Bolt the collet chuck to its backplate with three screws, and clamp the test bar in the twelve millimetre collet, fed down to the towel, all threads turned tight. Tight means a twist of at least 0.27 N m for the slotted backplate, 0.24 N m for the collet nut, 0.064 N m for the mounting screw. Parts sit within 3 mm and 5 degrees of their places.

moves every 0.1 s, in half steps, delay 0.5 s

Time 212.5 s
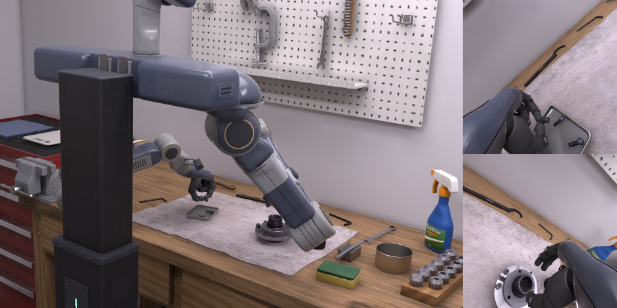C514 R538640654499600501573500569037t515520625i524573626m506573626r490540566l478539559e551629575 L486660699511599507432513428000t518463605i520447608m506455565r490458557l478459552e393639650

R506464521516474519500t500501500i501500500m500499500r499500500l500500501 L546474475485486469500
R507464523516476519500r500500501 L546474475486486471500
R507464523518476518500r500500501 L546476475486486471500
R507464523518474518500i500501500 L547476477485486469500
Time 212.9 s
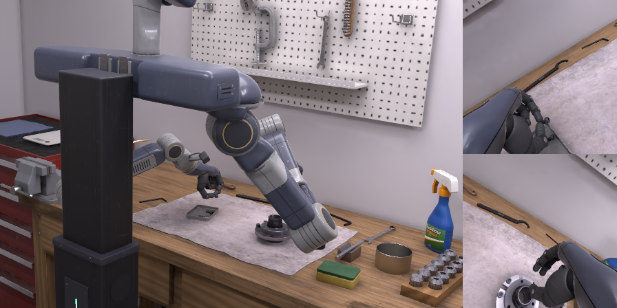C514 R539635658488599509563500578020t515529625i523564626m506565626r490540566l478539559e552629572 L495655695526596501440517422000t518463605i520447608m506455565r490458557l478459552e398641646

R507464523518474517500e513488499 L547476477487486468500
R505466524518476517500e512488504 L548476474487486468500
R505468522518478517500 L546476475486486471500
R502476521515480516500 L546476475486486471500
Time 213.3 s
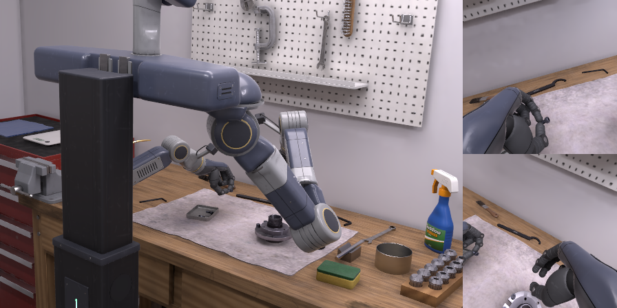C514 R540626664469593518544497590016t515531624i524563626m506563625r490540566l478539560e553627570 L508649689550586494455520413000t518463605i520447608m506455565r490458557l478459552e408645635

R497488519512484513500 L544474476487488473500
R488502513507490508500 L537474479489490479500
R484514509503496503500 L530476483493492483500
R483520507501498502500 L523476487496496491500
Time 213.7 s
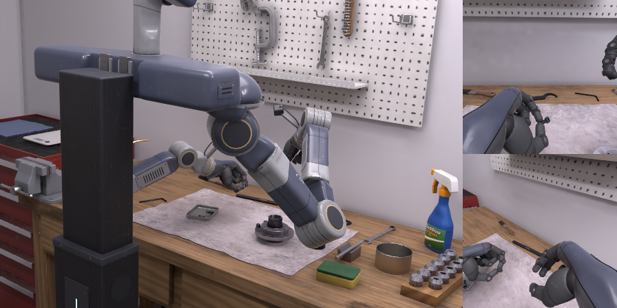C514 R541619669456587522529490595017t515531624i524563625m506563625r490540566l478539560e555625570 L518644685568573492468520407000t518463605i520447608m506455565r490458557l478459552e411646632

R483518507 L515478490
R486514503 L509482494
R492510501 L505488496
R496504500
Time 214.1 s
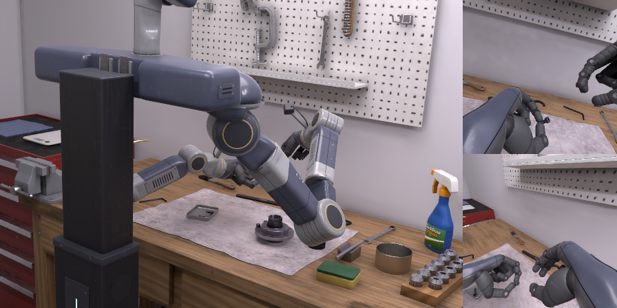C514 R540617673447581523520485597017t515531624i524563625m506563625r490540566l478539560e555625573 L528638680580559493479516403000t518463605i520447608m506455565r490458557l478459552e417646625

R496500500
hold
hold
hold
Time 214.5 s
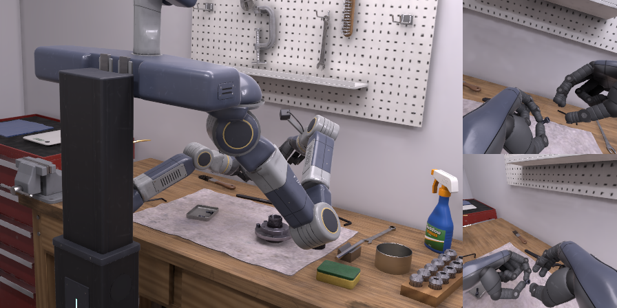C514 R538621674446581523519485597017t515531624i524563625m506563625r490540566l478539560e553628573 L532634678582557493481515403000t518463605i520447608m506455565r490458557l478459552e426645618

hold
L496500500
hold
hold
hold
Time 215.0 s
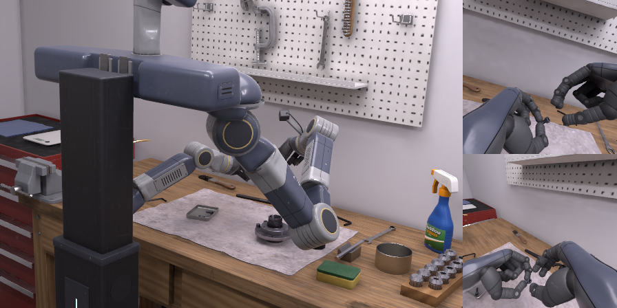C514 R537621674446581523520485597017t515531624i524563625m506563625r490540566l478539560e552628573 L532633678582557493481515403000t518463605i520447608m506455565r490458557l478459552e427645617

R496504500502500499500
R490510502504502500500
R487518505505502502500
R483522507505502502500
R485520506
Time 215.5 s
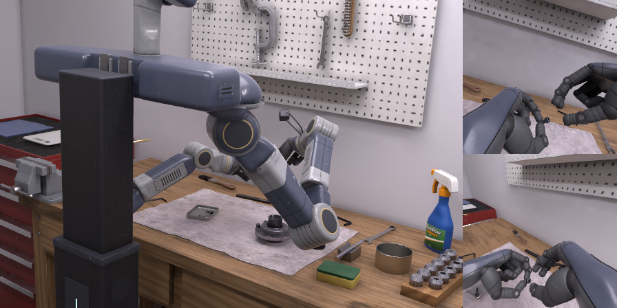C514 R537621674446581523520485597017t515531624i524563625m506563625r490540566l478539560e552628573 L532633679582557493481515403000t518463605i520447608m506455565r490458557l478459552e426645617

R486514503
R490510502
R492506501
hold
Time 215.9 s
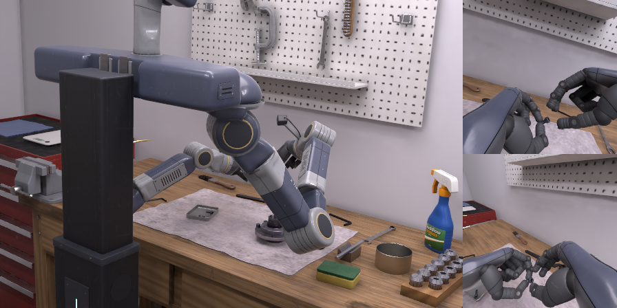C514 R535625675445579527521482596017t515531624i524563625m506563625r490540566l478539560e548631571 L532633678582557493481515403000t518463605i520447608m506455565r490458557l478459552e426645617

hold
R497500499
hold
Rt500505500i500496500m500496500
